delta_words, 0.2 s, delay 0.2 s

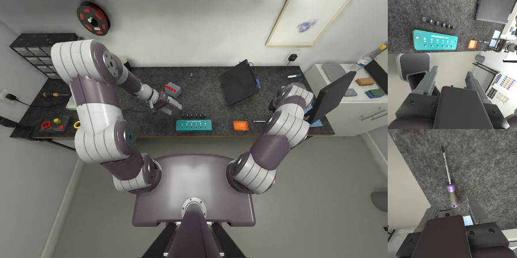R 539 757 475, 23 97 0, -1 0 100, 68. L -106 580 397, 64 77 1, 77 -64 0, 69. Base. Head 0 64. Camera 855, 0 90 44, 100 0 0

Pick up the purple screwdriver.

R right 19 down 12 near 1 tipright 1 open 3 L right 0 B500500500
